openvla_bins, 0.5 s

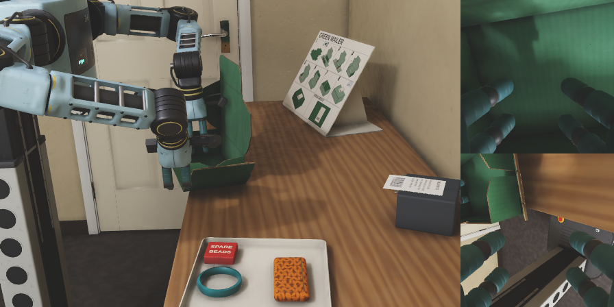R -109 34 1139, 0 48 88, 7 88 -48, 53, tips 19 -35 131, 19 35 131, -19 35 131, -19 -35 132. L -87 -22 1451, 10 93 35, 10 34 -94, 39, tips 19 28 131, 19 -28 131, -19 -28 131, -19 28 131. Base. Camera 534, -5 -94 -34

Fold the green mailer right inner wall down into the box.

127 156 161 140 128 126 121 128 128 128 128 128 128 128 128 128 128 128 128 137 160 140 128 128 135 89 128 128 128 128 128 128 128 128 128 128 128 128 128 128 128
